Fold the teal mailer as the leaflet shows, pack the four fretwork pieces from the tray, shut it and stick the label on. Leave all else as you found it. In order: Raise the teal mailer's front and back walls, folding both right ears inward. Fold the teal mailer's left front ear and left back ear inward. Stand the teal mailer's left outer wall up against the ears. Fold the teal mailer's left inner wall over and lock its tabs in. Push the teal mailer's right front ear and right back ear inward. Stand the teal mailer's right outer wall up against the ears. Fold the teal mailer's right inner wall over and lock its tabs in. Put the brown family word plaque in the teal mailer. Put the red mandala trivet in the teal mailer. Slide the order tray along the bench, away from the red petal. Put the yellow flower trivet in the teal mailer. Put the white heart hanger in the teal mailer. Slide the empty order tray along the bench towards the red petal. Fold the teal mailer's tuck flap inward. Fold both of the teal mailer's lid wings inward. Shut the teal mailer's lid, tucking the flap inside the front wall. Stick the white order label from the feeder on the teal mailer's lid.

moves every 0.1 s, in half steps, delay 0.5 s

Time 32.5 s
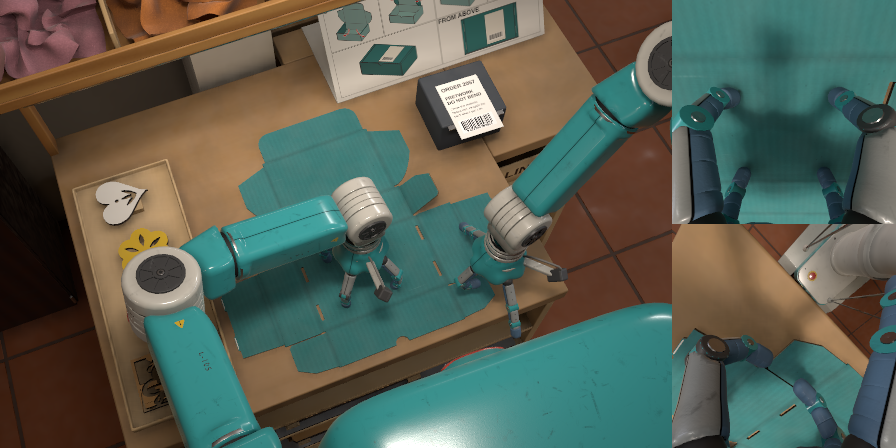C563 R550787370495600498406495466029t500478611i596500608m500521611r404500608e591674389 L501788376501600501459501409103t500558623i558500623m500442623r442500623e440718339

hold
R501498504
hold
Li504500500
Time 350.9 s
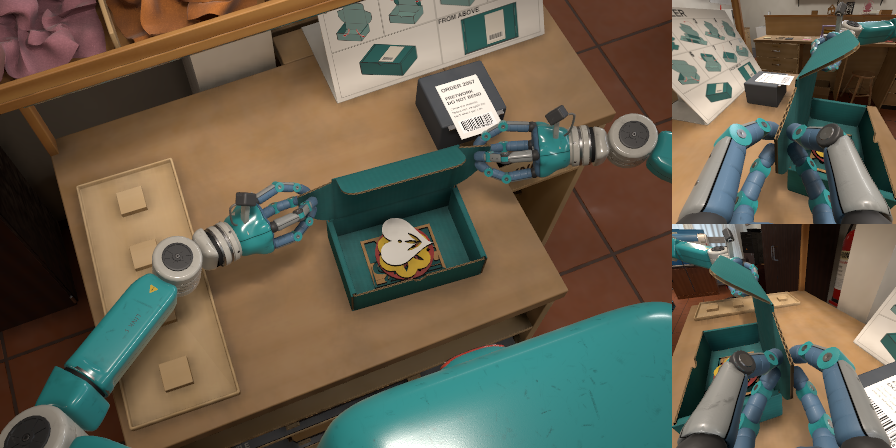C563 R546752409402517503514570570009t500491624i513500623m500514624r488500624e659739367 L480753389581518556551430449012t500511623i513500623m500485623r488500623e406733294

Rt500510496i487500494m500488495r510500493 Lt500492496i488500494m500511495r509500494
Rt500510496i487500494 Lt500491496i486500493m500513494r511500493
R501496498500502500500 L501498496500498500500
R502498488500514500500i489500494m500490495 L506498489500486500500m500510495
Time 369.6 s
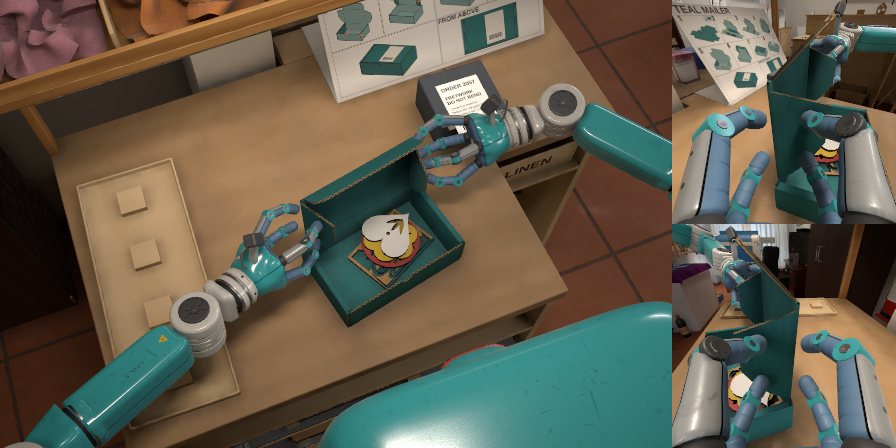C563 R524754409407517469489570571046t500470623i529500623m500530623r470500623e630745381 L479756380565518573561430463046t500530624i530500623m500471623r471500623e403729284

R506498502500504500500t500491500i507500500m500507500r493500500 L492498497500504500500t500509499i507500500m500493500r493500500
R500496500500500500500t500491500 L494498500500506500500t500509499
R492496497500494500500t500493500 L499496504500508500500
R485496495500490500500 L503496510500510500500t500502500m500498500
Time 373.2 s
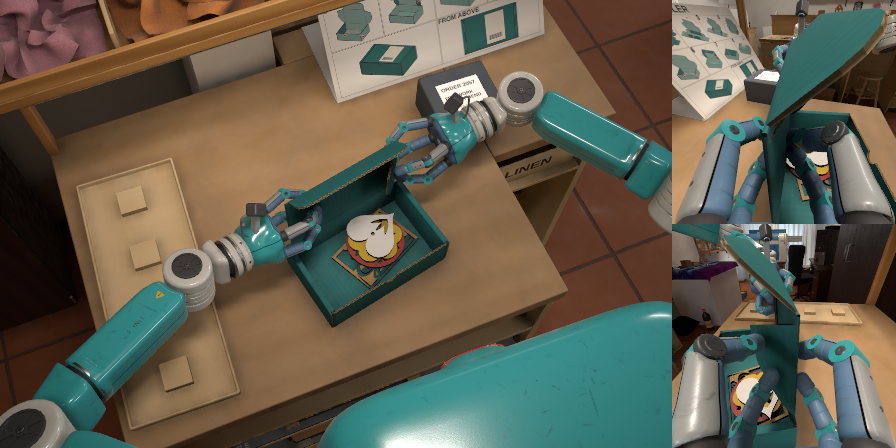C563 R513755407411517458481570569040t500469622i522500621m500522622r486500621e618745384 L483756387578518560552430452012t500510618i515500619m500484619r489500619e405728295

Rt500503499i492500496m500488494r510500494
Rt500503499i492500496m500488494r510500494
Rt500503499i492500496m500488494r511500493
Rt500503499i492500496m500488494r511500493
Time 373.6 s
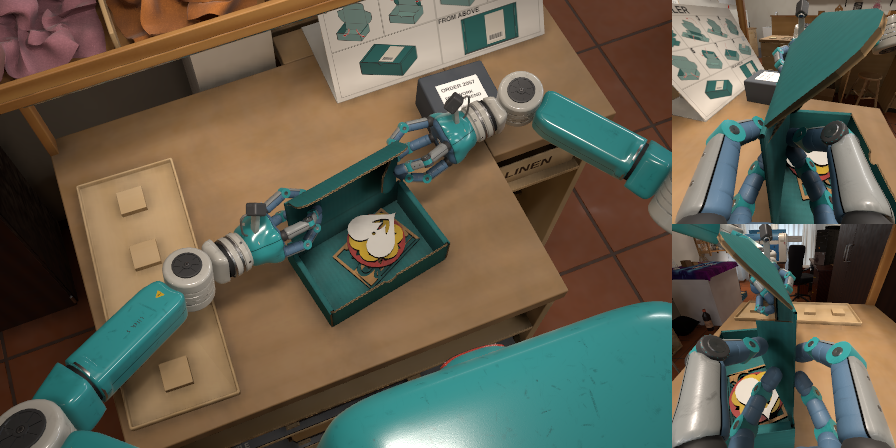C563 R513755407411517458481570569033t500473620i518500620m500519621r489500620e618745384 L483756387578517560552430452012t500510618i515500619m500484620r489500619e405728295

Rt500503499i492500496m500488493r511500493
Rt500503499i492500496m500488493r512500493 Lt500493496i482500490m500518489r518500488
Rt500503499i491500495m500487492r512500492 L499498497t500491494i479500487m500521486r521500485
Rt500503499i490500495m500486492r513500491 Lt500492495i482500489m500519488r518500487
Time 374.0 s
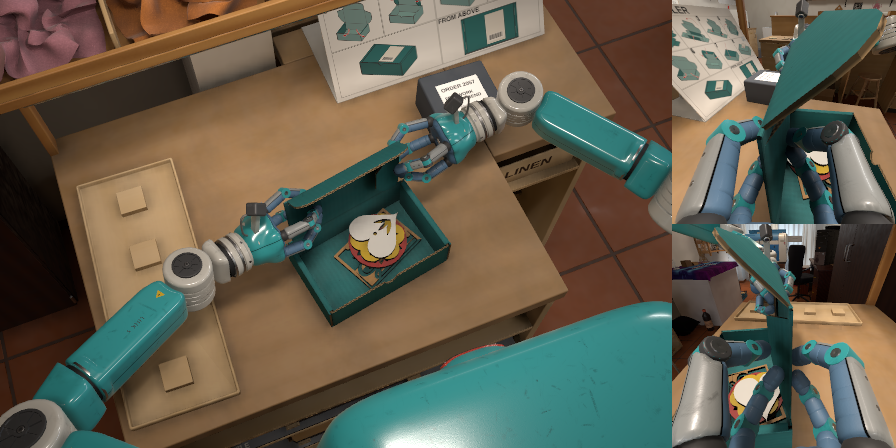C563 R513755406411517458481570569025t500476619i515500618m500515619r492500618e618745384 L483755387578517559552430452013t500510618i515500619m500484620r489500619e405729295

Ri489500494m500485491r514500490 Lt500493495m500518489r518500488
Rt500502499i488500493m500484490r515500489 Lt500491494i480500487m500521487r521500486
Rt500502499r516500488 Lt500488492i477500484m500524483r523500482
Rt500503499i487500492m500482489r517500488 Li476500483m500525483r525500481
Rt500503499i486500491m500482488r518500486
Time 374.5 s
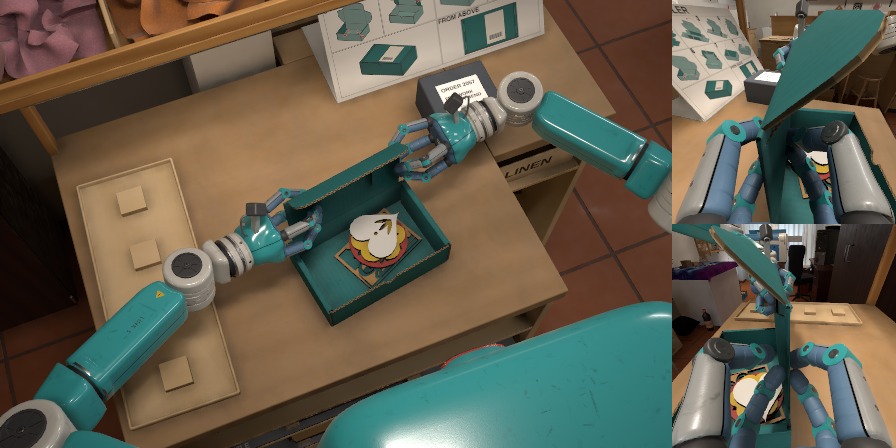C563 R513755406411517458481570569018t500482618i513500617m500513619r493500618e618745384 L483756387579517559552430452012t500510618i515500619m500484620r489500619e405729295

Ri485500490m500481487r519500485
Rt500502499i484500490m500480486r520500485
Rt500502499i483500489m500479485r521500484
Rt500502499i483500488r521500483
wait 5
Rt500499501i484500490m500480487r519500485
Rt500493504i495500497m500491495r506500495
Rt500485507i511500504m500509503r486500504
Rt500483506i519500505m500518504r476500505
Rt500488504i521500506m500520504r474500505
Ri514500503m500517502r479500503 Lt500491495i481500488m500519488r520500486
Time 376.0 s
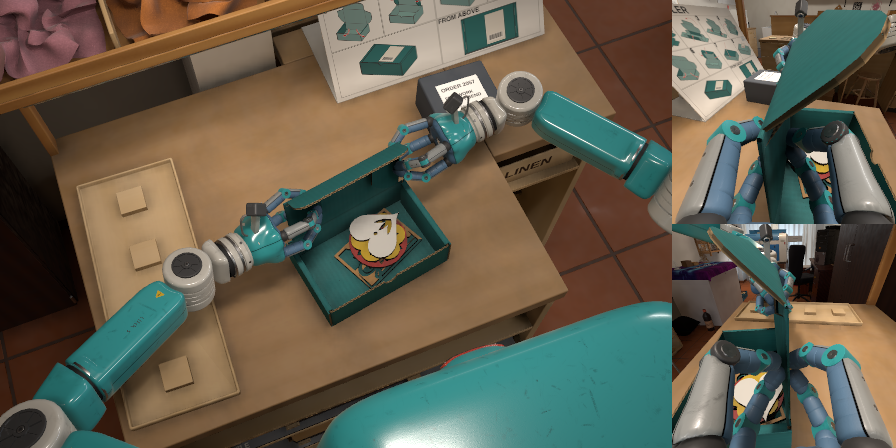C563 R513755406411517458481570569012t500487615i512500617m500513619r493500618e618745384 L483756387579517559552430452012t500510618i515500619m500484620r490500619e405728295

Rt500497501i505500501m500511501r492500501 Lt500494496i485500491m500515491r516500489
Rm500503500r499500500
R497498497i499500500m500497500r503500500 Lt500494496
R491498497
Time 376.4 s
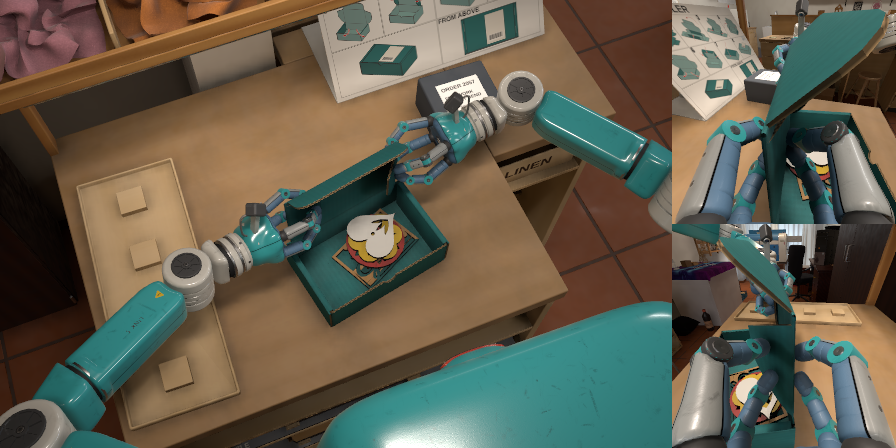C563 R513754407411517458481570569044t500470622i527500622m500527622r474500622e618745384 L482756387578518560553430452012t500510618i514500619m500485620r489500619e405728295

R485498495m500496500
R484496492
R484496490
R487496489
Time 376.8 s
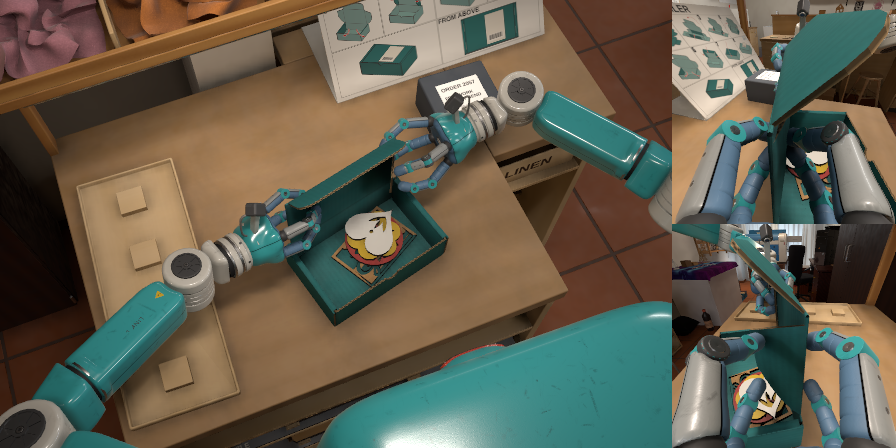C563 R513755406411517458481570569053t500468623i532500623m500535623r467500623e618745384 L483756387578518560553430452012t500510618i515500619m500485620r489500619e405728295

R491498490
hold
Rt500501500
hold
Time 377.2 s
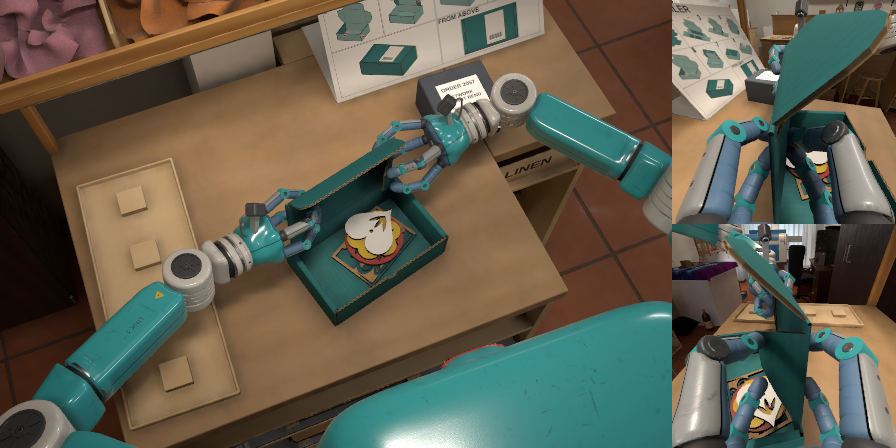C563 R510754405411517458481570569051t500468623i532500623m500532623r468500623e615745384 L483756387578518560553430452012t500510618i515500619m500485619r489500619e405728295

hold
Rt500506500i495500500m500495500r505500500 Lt500493495i483500490m500517490r518500488
Lt500490494i480500488m500520488r521500485
Rt500506500i495500500m500499500r506500500 Lt500488492i477500485m500523485r524500482
Rt500506500i495500500r506500500
Rt500501500i495500500r506500500 Lt500493496i483500490m500517490r518500488
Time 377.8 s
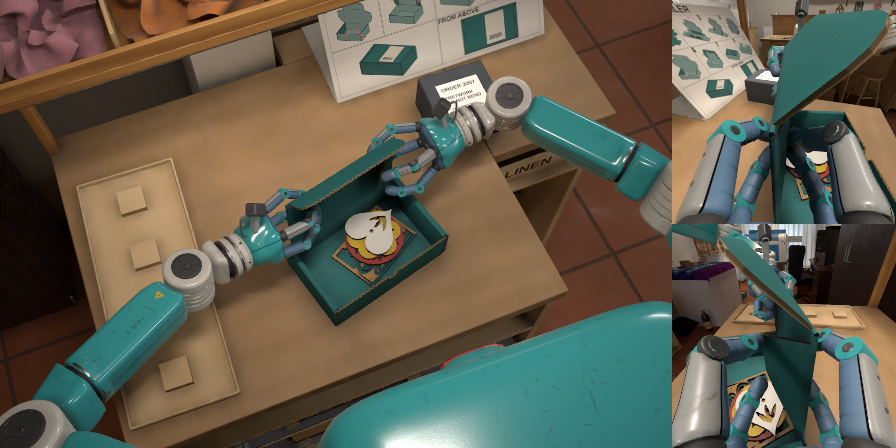C563 R509755404411517458481570569050t500468623i532500623m500532623r468500623e615745384 L483756387578518560553430452012t500510618i515500619m500485619r489500619e405728295

Rt500500499i499500500r506500500 Lt500491494i480500487m500520487r521500485
Rr506500500 Lt500494496i485500491m500515491r516500489
Rr506500499
Rt500501499i498500499r501500499
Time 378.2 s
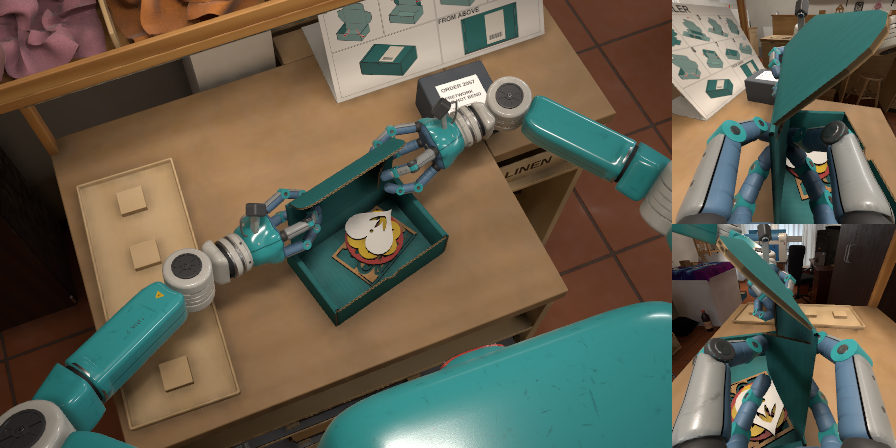C563 R509755404411517458481570569044t500473624i527500623m500531624r474500623e615745384 L483756387578518560553430452012t500510618i514500619m500485619r489500619e405728295

Rt500510497i485500495m500486496r513500494
Rt500519492i472500486m500472488r526500485
Rt500525486i464500476m500464478r534500475
Rt500517490i472500480m500473483r525500480 Lt500492495i482500489m500519489r519500487
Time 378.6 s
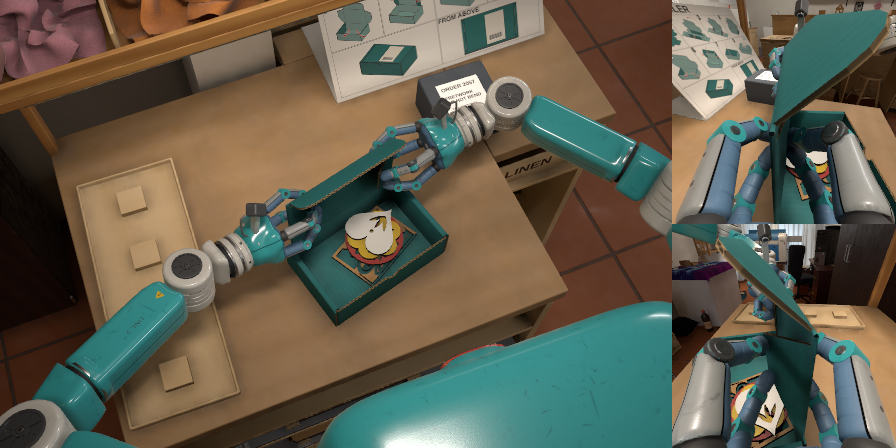C563 R509755404411517458481570569044t500473623i527500624m500531623r480500624e615745384 L483756387578518560553430452012t500510618i514500619m500485619r489500620e405728295

Rt500506497i476500483m500478486r523500482 Lt500489493i479500486m500522486r522500484
Rt500505497 Lt500487491i476500483m500525483r525500481
hold
hold
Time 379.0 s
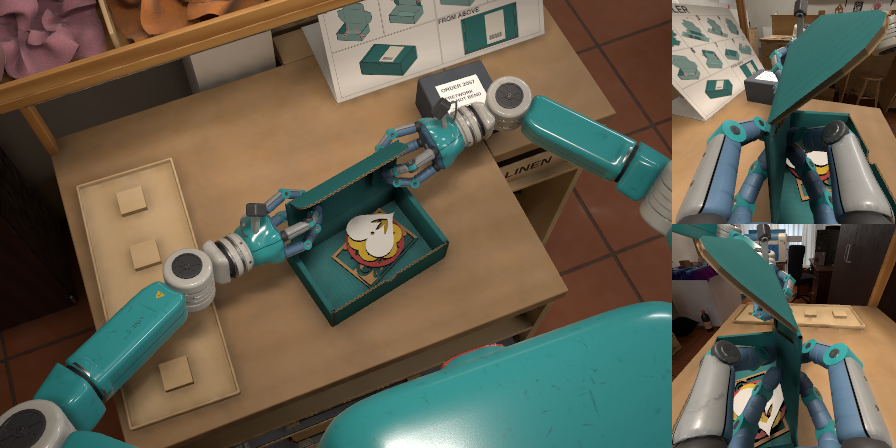C563 R509755404411517458481570569011t500491615i514500619m500516619r491500618e615745384 L483756387578518560552430452012t500510618i514500619m500484620r489500619e405728295

R501496496 Lm500524483
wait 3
R501498496
hold
hold
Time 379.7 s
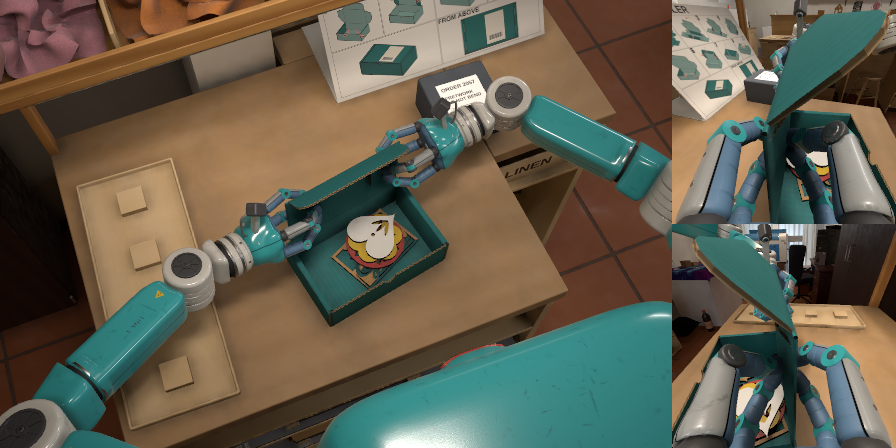C563 R509754404411517458481570569010t500492615i513500619m500515619r491500618e615745384 L483756387578518559552430452012t500510618i514500619m500484620r489500619e405728295

hold
R510498497502506501500 L508498503500504500500
R521496495502510501500 L514496507500508500500
R525496494500512500500 L520496509500510500500e508496526
R525498494500512500500 L520498509500510500500e508494526
R523496495502510501500 L518496508500510500500
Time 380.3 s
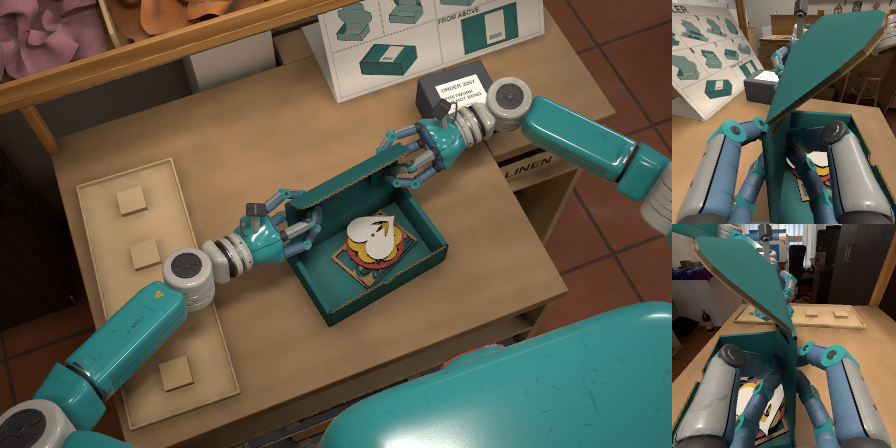C563 R509755404411517458481570569010t500492615i513500619m500515619r491500618e615745384 L483756387579518559552430452012t500510618i514500619m500484620r489500619e405728295

R523496495502510501500 L520496509500508500500
R523498493500512500500 L520496509500508500500
R525498494500512500500 L520498509501510498500
R523498493502512501500 L518496508501510498500
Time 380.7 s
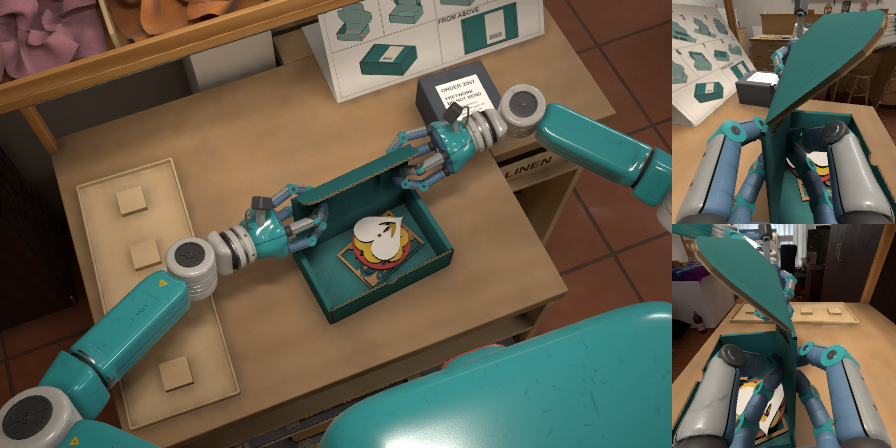C563 R514755403408518466487570570010t500492615i513500619m500515619r491500618e623747382 L487756389584518552548430447012t500510618i514500619m500484620r489500619e407727300

R521498495502510501500 L516496508500508500500
R515496494500506500500 L511496504
L504498501500500500500
R501498498
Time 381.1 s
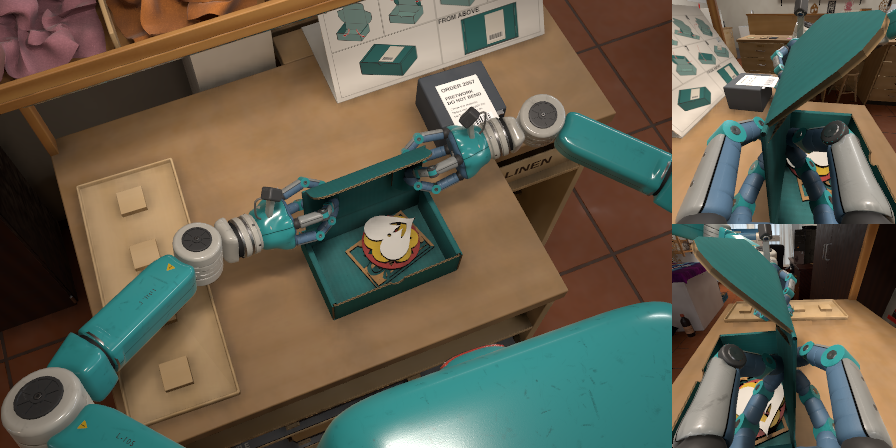C563 R519755403405518474493570571010t500492615i513500619m500515619r491500618e631747379 L491756391588517545543430443012t500510618i514500619m500484620r489500619e409728305

hold
L501496498
Ri477500483m500479486r522500482 L501496498t500488492i477500484r524500481
Rt500494503i489500493m500491495r509500493 Lt500500499i489500493m500512493r512500492
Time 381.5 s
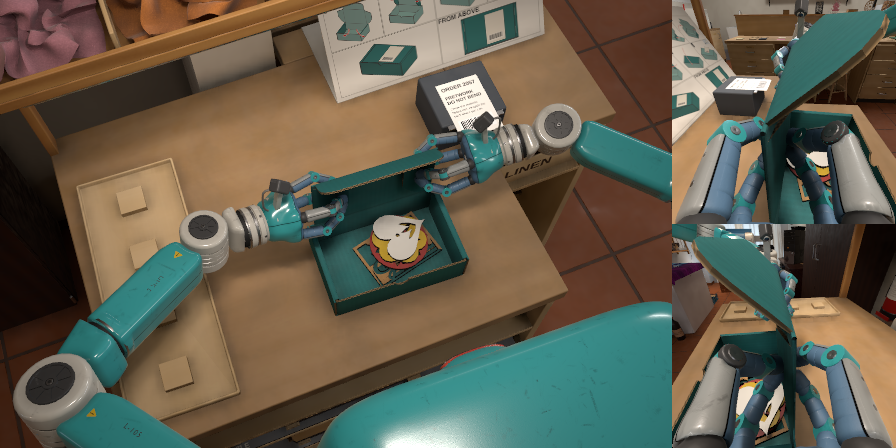C563 R522754403404518477496570571010t500492615i513500619m500515619r491500618e635747377 L493756392589518541541430441012t500510618i514500619m500484620r489500619e411728308

R501498496502502501500t500474509i516500504m500516504r480500505 L500498500500500500500t500523505i516500503m500485503r482500503
Rt500461508i537500504m500535504r459500505 Lt500535506i536500504m500465504r461500504
R501498496500502500500t500465504i542500503m500539503r456500504 Lt500539504i540500503m500461503r456500503
Rt500478500i530500500m500525501r461500498 Lt500524500i527500501m500474500r463500499
Rt500489499i512500499r484500498 L500498500t500511499i511500499m500489499r484500498
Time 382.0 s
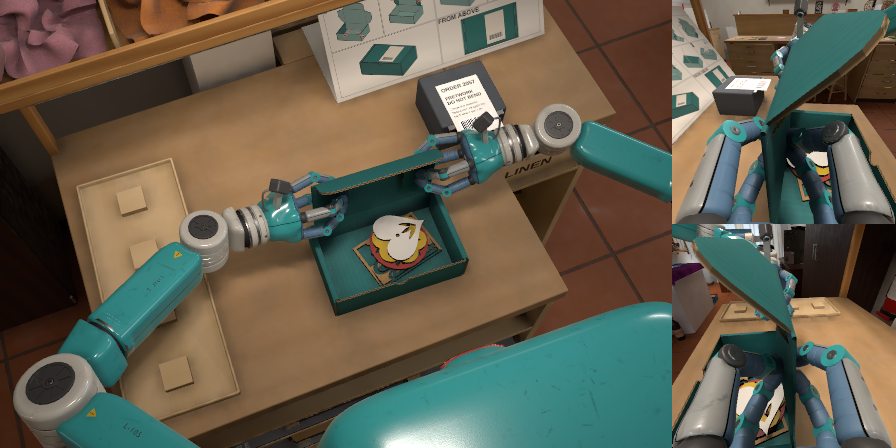C563 R522755403404517477496570571010t500492615i513500619m500515619r491500618e635747377 L493756392589518541541430441012t500510618i514500619m500484620r489500619e411728308

Rt500496500r497500500 L498498499r497500500
R503496497i499500500r504500501 L497496497r503500501
R504496495 L494496494
R504498495 L494498492r502500500
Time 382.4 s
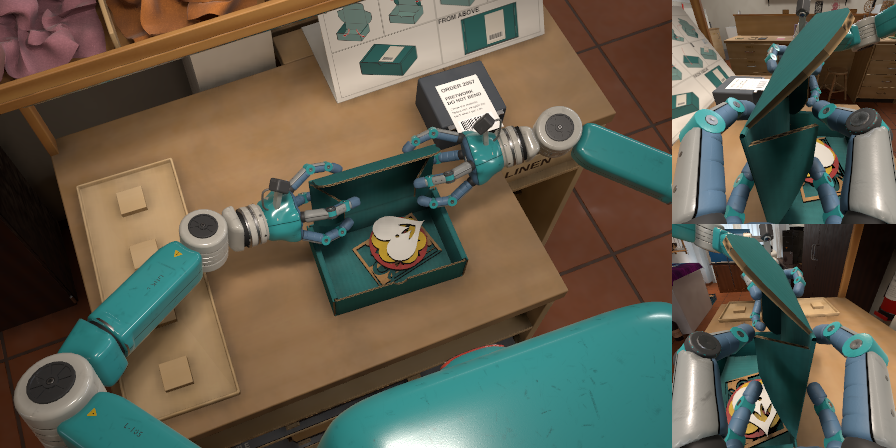C563 R522755402404517478497570571086t500451623i550500623m500550623r449500623e636747377 L493756392589518541541430441087t500550624i550500623m500450624r449500623e411728309

R502498494 L496498492
R502498494 L496498492r501500500
R504498495 L496498492
R504496495 L497498490
